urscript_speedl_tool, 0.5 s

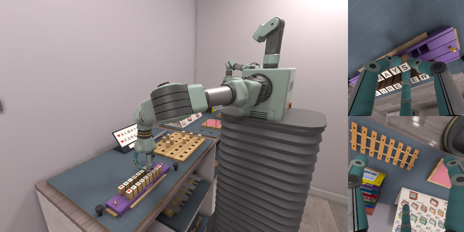R 513 213 1546, 0 100 0, -64 0 -76, 142, tips 0 -82 147, 71 41 147, -71 41 147. L -134 422 623, -3 100 -4, 54 5 84, 15, tips 0 13 146, 16 -9 146, -14 -8 146. Base. Camera 492, -1 28 96, 100 2 0

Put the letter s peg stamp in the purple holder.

speedl(in_tool([0.000, 0.000, 0.000, 0.00, 0.00, 0.00]), a=5) # right
rq_move(0) # right
set_thumb([0.000, 0.000, 0.000]) # right
set_index([0.000, 0.000, 0.000]) # right
set_middle([0.000, 0.000, 0.000]) # right
speedl(in_tool([0.000, 0.000, -0.001, 0.00, 0.01, 0.00]), a=5) # left
rq_move(253) # left
set_thumb([0.000, 0.005, 0.002]) # left
set_index([0.011, -0.005, 0.006]) # left
set_middle([-0.012, -0.005, 0.007]) # left
set_base([0.000, 0.000, 0.000])
